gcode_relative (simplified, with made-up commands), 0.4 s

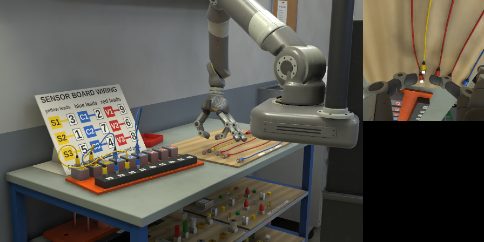R 443 -347 64, 1 21 -98, -99 15 3, 24, tips 0 -25 158, 30 124 157, 0 23 160, -30 124 157. Base. Camera -159 1385 506, 38 -90 -20, -92 -39 1

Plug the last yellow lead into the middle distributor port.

G91 G1 X1.3 Y-1.0 Z-36.2 A2.5 B-0.5 C-0.5 S24.2
